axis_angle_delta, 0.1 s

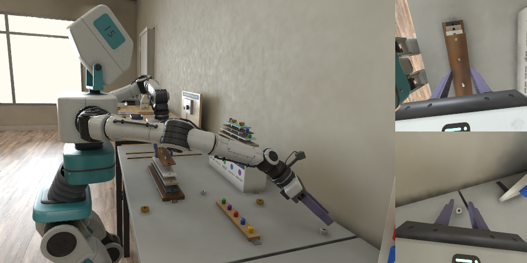R 704 -640 64, 62 -44 -64, -58 -82 0, 45. L 347 -64 137, 10 7 -99, 99 -9 9, 55. Base. Camera -3 -1174 477, 41 89 -20, 91 -41 4

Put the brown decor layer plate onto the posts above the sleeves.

right position: 0.0 0.0 0.0
left position: 0.1 0.1 -0.9; rotation: -0.62 0.78 0.05 4.7; gripper: 4.5
base: 0.0 0.0 0.0
